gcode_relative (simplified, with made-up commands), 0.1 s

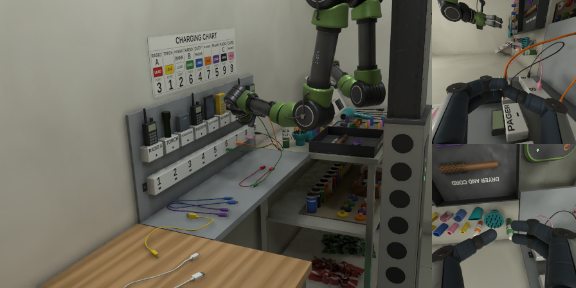R 338 -489 218, 23 1 -97, 0 100 1, 21, tips 0 -19 129, 12 19 131, -12 19 131. L 482 -119 258, 4 -99 -13, 11 13 -99, 0, tips 0 7 127, 12 -4 128, -12 -9 131. Base. Camera -281 1555 646, 48 -83 -27, -87 -49 -6

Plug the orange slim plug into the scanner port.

T1 G91 G1 X0.0 Y0.0 Z0.0 A0.0 B0.0 C0.0 S20.9
T2 G91 G1 X13.9 Y8.7 Z-6.6 A-3.0 B0.3 C2.1 S0.0
